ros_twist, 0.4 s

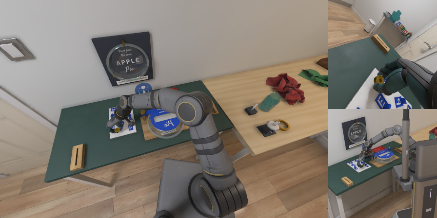R 287 465 847, 0 0 -100, -41 91 0, 20, tips 13 24 104, 20 55 105, 5 57 105. Base. Camera 13 170 1460, 59 8 -80, 13 -99 0

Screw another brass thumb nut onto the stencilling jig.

twist: {linear: {x: -0.001, y: -0.001, z: 0.000}, angular: {x: -0.02, y: 0.00, z: 0.00}}
gripper: {position: 0.005}
thumb: {thumb_x: 0.000, thumb_y: 0.000, thumb_z: 0.000}
index: {index_x: 0.000, index_y: 0.000, index_z: 0.000}
middle: {middle_x: 0.000, middle_y: 0.000, middle_z: 0.000}
cmd_vel: {linear: {x: 0.000, y: 0.000}, angular: {z: 0.000}}
